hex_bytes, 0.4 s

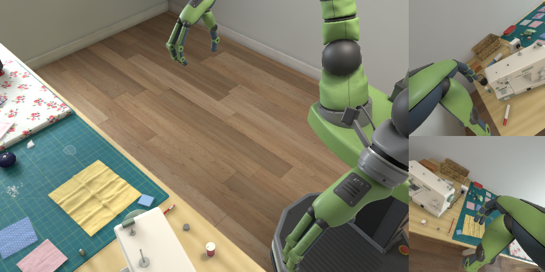R -29 507 818, 0 100 0, -82 1 -58, 81, tips 15 -8 144, 23 87 144, 6 88 144. L 178 538 303, 0 100 0, 82 0 58, 118, tips 15 27 141, 23 -110 144, 6 -110 144. Camera 1041, -2 70 71, 100 3 0

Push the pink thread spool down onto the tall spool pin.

9C9A2BBAC7888037C87B97FD84C8148007968017FF797801801800800800800800000800800800800800800800800800
